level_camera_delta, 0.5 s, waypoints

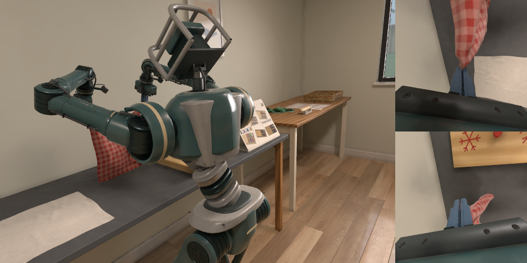R -296 177 1340, -27 93 25, 78 36 -52, 2. L -520 190 1132, -27 93 26, 40 35 -85, 2. Base. Camera 1336, -2 25 97, 100 8 0

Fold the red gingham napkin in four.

R456469534507507511503 L468460514513484505498 B500500500
